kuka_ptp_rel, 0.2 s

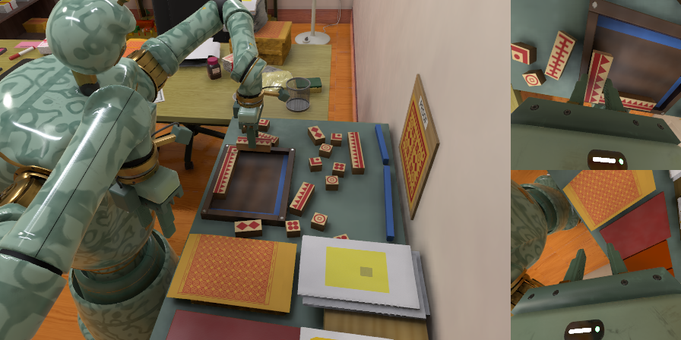R joints 138 57 -78 133 -99 133 -36, 338 -221 1041, 0 -1 -100, 94 -33 0, 39. L joints 135 57 -116 135 129 -94 102, 406 225 873, -1 0 -100, 1 -100 0, 30. Torso joints 177. Base. Camera 593 -574 1511, -17 72 -68, 98 17 -6

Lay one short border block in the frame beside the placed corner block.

R: PTP_REL {A1 -0.03, A2 -0.02, A3 -0.07, A4 -0.06, A5 -0.07, A6 -0.01, A7 -0.06}
L: PTP_REL {A1 -1.47, A2 -0.29, A3 -0.21, A4 -0.39, A5 -1.77, A6 0.82, A7 -0.22}
L: GRIP(20.0)
